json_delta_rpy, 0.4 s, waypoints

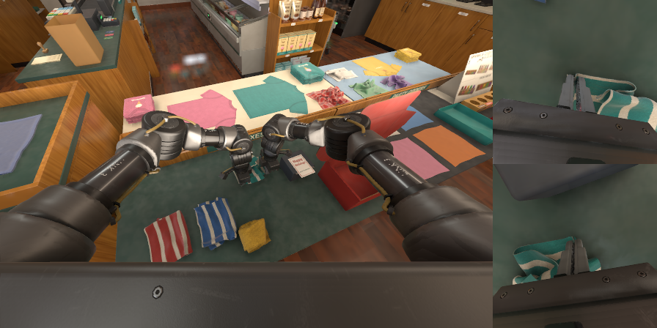R 576 -106 814, 1 0 -100, -94 -34 0, 2. L 513 23 814, 1 0 -100, 94 34 1, 7. Base. Head 0 54. Camera 122 0 1509, 58 0 -81, 0 -100 0

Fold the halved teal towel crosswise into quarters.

{"right": {"position": {"x": 0.3, "y": -0.7, "z": -2.1}, "rotation": {"roll": -0.1, "pitch": 0.2, "yaw": -0.1}, "grip": 0.04}, "left": {"position": {"x": 0.3, "y": 1.1, "z": -2.2}, "rotation": {"roll": -0.2, "pitch": 0.3, "yaw": 0.0}, "grip": 0.03}, "base": {"forward": 0.3, "left": 0.0, "turn_left": 0.0}, "head": {"pan": -0.1, "tilt": -0.1}}
